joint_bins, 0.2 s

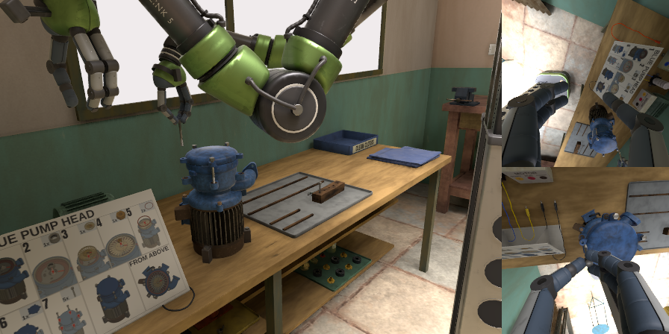R joints -26 43 64 26 -83 134, 660 101 424, -3 -8 -100, -28 -96 9, 0, tips 0 -8 145, 12 8 146, -12 10 146. L joints 43 25 117 30 -110 153, 474 511 537, 0 -1 -100, 100 -6 0, 50, tips 0 34 145, 12 -33 147, -12 -33 146. Torso joints 824. Base. Camera 5 854 592, 47 -83 -31, -87 -48 -4

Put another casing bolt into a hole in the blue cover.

128 127 123 129 133 126 0 128 128 128 128 128 128 128 128 128 128 128 128 128 128 128 101 128 128 128 128 128 128 128 128 128 128 128 128 128
